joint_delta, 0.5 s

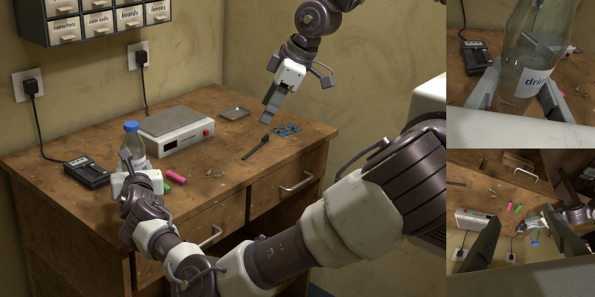R joints 126 24 -109 118 -63 6 148, 516 -63 264, 36 16 -92, -59 80 -8, 70. L joints 38 19 -29 63 -20 1 -149, 777 99 87, 83 -55 -13, -55 -84 0, 54. Torso joints 699. Camera -123 754 721, 60 -65 -47, -72 -69 3

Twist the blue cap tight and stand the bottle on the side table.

R501510501514503491496500 L541483481380502573480494
